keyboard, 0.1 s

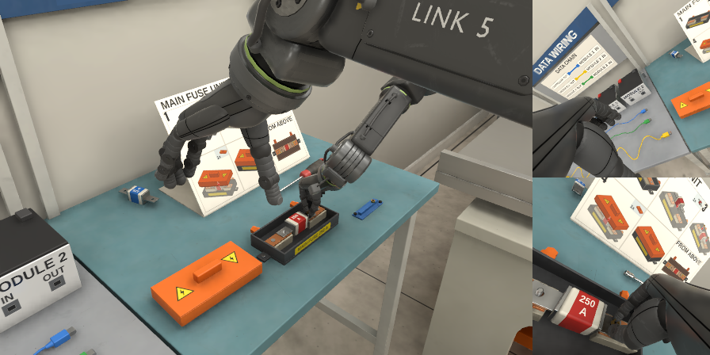R 97 602 853, -2 100 1, -53 -2 85, 0, tips 12 31 104, 13 48 106, 5 38 53, -8 36 47, -18 35 43. L -39 223 362, 0 100 0, 89 0 -46, 81, tips 13 10 103, 18 -89 104, 3 -90 105, -11 -90 102, -24 -88 86. Base. Camera 648, 0 51 86, 100 1 0

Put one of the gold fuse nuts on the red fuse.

R> r1 w1 e4
